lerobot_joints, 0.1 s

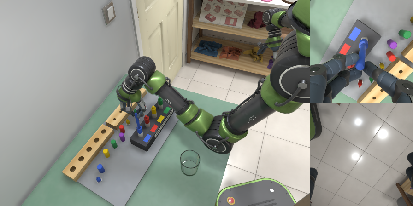R joints -3 55 20 2 -115 3, 660 -186 82, 0 0 -100, 100 0 0, 126, tips 0 -75 146, 12 74 147, -12 74 147. L joints 48 14 114 -16 -95 -159, 375 588 214, -3 -7 -100, 24 97 -7, 2, tips 0 10 146, 12 -12 147, -12 -5 146. Torso joints 675. Base. Camera -204 572 935, 64 -8 -76, -20 -98 -8
{"right_j1.pos": -3.0, "right_j2.pos": 54.9, "right_j3.pos": 20.1, "right_j4.pos": 2.1, "right_j5.pos": -114.9, "right_j6.pos": 3.2, "right_grip.pos": 100, "right_thumb_x.pos": 0.0, "right_thumb_y.pos": -74.8, "right_thumb_z.pos": 145.6, "right_index_x.pos": 11.5, "right_index_y.pos": 73.6, "right_index_z.pos": 146.7, "right_middle_x.pos": -11.5, "right_middle_y.pos": 73.6, "right_middle_z.pos": 146.7, "left_j1.pos": 48.1, "left_j2.pos": 13.9, "left_j3.pos": 114.2, "left_j4.pos": -16.2, "left_j5.pos": -95.3, "left_j6.pos": -158.7, "left_grip.pos": 1, "left_thumb_x.pos": 0.0, "left_thumb_y.pos": 10.0, "left_thumb_z.pos": 145.5, "left_index_x.pos": 11.5, "left_index_y.pos": -11.9, "left_index_z.pos": 146.9, "left_middle_x.pos": -11.5, "left_middle_y.pos": -5.5, "left_middle_z.pos": 145.9, "t1.pos": 674.5, "forward.pos": 0.0, "left.pos": 0.0, "turn_left.pos": 0.0}

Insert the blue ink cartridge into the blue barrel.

{"right_j1.pos": -3.0, "right_j2.pos": 54.9, "right_j3.pos": 20.1, "right_j4.pos": 2.1, "right_j5.pos": -115.0, "right_j6.pos": 3.2, "right_grip.pos": 100, "right_thumb_x.pos": 0.0, "right_thumb_y.pos": -74.8, "right_thumb_z.pos": 145.6, "right_index_x.pos": 11.5, "right_index_y.pos": 73.6, "right_index_z.pos": 146.8, "right_middle_x.pos": -11.5, "right_middle_y.pos": 73.6, "right_middle_z.pos": 146.8, "left_j1.pos": 48.1, "left_j2.pos": 11.4, "left_j3.pos": 111.5, "left_j4.pos": -16.1, "left_j5.pos": -90.3, "left_j6.pos": -157.2, "left_grip.pos": 0, "left_thumb_x.pos": 0.0, "left_thumb_y.pos": 6.1, "left_thumb_z.pos": 144.0, "left_index_x.pos": 11.5, "left_index_y.pos": -6.2, "left_index_z.pos": 145.3, "left_middle_x.pos": -11.5, "left_middle_y.pos": -5.2, "left_middle_z.pos": 145.7, "t1.pos": 674.5, "forward.pos": 0.0, "left.pos": -0.1, "turn_left.pos": 0.0}
